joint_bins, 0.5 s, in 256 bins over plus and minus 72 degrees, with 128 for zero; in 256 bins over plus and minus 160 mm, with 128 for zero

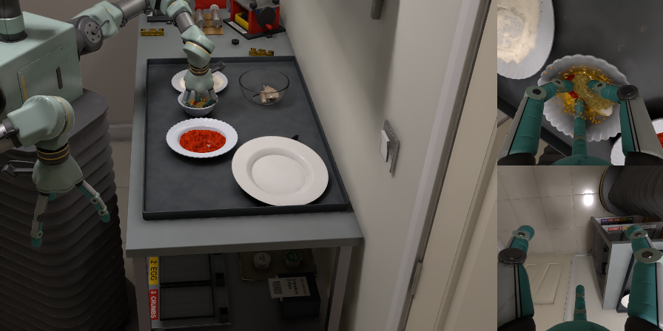R joints 108 60 -87 112 -122 131 97, 418 -318 230, 0 0 -100, 0 100 0, 142, tips 0 -82 147, 71 41 147, -71 41 147. L joints 26 94 -43 129 -138 109 11, 253 493 32, -15 22 -96, 98 13 -13, 26, tips 0 22 146, 17 -10 145, -18 -11 145. Torso joints 381. Base. Camera 1189 -1068 1108, -35 73 -59, 89 45 3

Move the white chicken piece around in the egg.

128 128 128 128 128 128 128 255 128 128 128 128 128 128 128 128 128 130 130 132 130 130 134 125 29 128 128 128 128 128 128 128 128 128 128 128 128 128
